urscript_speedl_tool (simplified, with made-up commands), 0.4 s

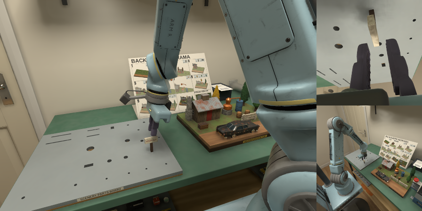R -29 270 461, -20 98 -6, 30 0 -96, 19. Base. Camera 370, -1 39 92, 100 3 0

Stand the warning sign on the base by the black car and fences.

speedl(in_tool([-0.009, 0.000, 0.019, 0.00, 0.00, 0.00]), a=5)
rq_move(188)
set_base([0.000, 0.000, 0.000])
